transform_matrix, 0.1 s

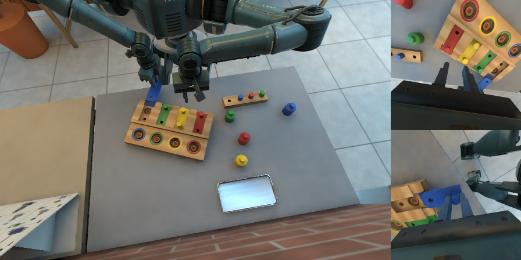R 261 -11 71, -1 -1 -100, -100 -4 1, 20. L 357 197 172, 0 -1 -100, 37 -93 1, 32. Base. Camera 694 323 728, -36 -13 -92, -28 96 -3
right matrix: 0.036 -0.999 -0.007 0.261 -0.999 -0.036 -0.005 -0.011 0.005 0.007 -1.000 0.071; gripper: 0.020
left matrix: 0.929 0.371 -0.002 0.357 0.371 -0.928 -0.009 0.197 -0.005 0.007 -1.000 0.172; gripper: 0.032
base: 0.000 0.000 0.000

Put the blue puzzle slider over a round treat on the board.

right matrix: 0.036 -0.999 -0.005 0.264 -0.999 -0.036 -0.004 -0.010 0.004 0.005 -1.000 0.063; gripper: 0.011
left matrix: 0.929 0.371 -0.002 0.357 0.371 -0.929 -0.009 0.196 -0.005 0.007 -1.000 0.172
